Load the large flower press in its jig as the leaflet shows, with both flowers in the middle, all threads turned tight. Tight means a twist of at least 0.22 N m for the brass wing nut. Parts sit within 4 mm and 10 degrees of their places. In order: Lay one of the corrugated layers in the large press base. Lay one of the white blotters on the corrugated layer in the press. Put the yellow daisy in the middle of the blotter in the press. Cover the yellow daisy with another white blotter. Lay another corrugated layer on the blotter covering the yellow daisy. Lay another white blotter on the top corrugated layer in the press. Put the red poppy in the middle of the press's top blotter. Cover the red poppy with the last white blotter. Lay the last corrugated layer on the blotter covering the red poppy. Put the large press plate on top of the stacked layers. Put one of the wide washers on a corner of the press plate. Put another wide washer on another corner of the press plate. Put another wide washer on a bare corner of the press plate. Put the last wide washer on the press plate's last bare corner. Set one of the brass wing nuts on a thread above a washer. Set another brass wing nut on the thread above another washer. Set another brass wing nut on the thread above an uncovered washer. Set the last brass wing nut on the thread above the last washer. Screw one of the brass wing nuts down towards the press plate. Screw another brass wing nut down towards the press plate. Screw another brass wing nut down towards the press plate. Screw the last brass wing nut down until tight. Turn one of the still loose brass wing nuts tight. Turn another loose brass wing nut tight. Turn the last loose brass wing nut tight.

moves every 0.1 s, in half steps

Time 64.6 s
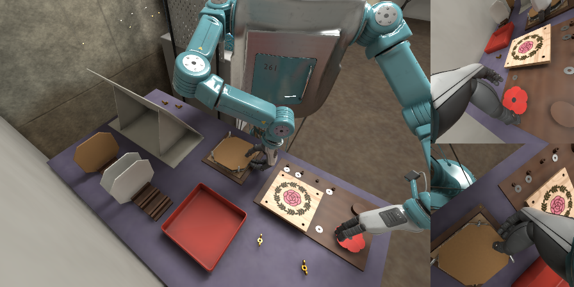C550 R528655359434569530558572461018t515531624i521563625m504564625e481577374 L592648293500600500599500515089t515505624i521401625m504401625e646604357

R522484484
R511462484
R498434486499500496500
R467426488497502490500
R429440481493502485500e414458528
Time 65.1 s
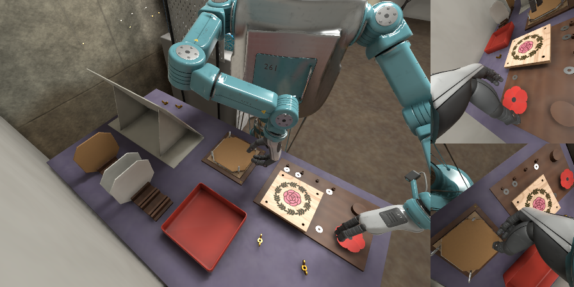C550 R528643356437572529560569460018t515531624i521563625m504564625e478571374 L592648293500600500599500515089t515505624i521401625m504401625e646604357

R404458477492502482500e393466546
R397466475492502482500
R398468477490504482500
R398466477489504480500
R396468477489502480500
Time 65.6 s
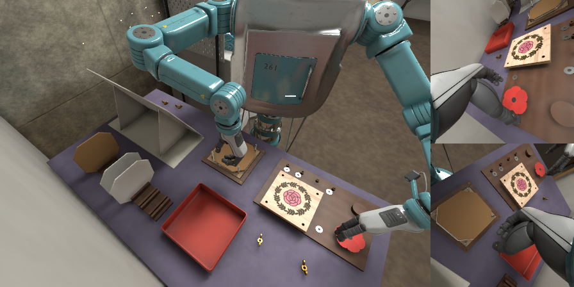C550 R499632348453585523571551452018t515531624i521563625m504564625e451565390 L592648293500600500599500515089t515505624i521401625m504401625e646604358

R396470477491502480500
R397468475492502482500
R397468475490504482500e454494564
R396468477489504480500e462494559
R396468477489502480500
